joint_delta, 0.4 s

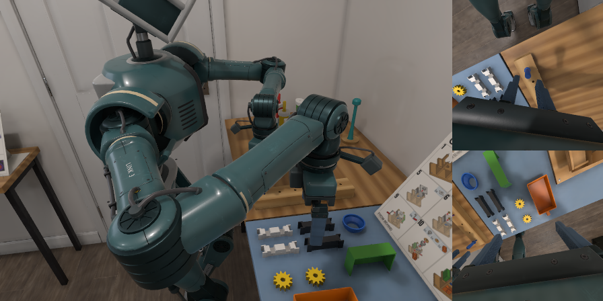R joints 95 65 -83 112 -84 100 -133, 413 -298 245, 0 0 -100, 0 -100 0, 110. L joints 81 16 -90 115 -98 92 74, 322 -1 135, -1 1 -100, 43 91 0, 33. Torso joints 409. Base. Camera 324 -721 660, -13 84 -53, 99 11 -7

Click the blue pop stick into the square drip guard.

L491502492501486491499500
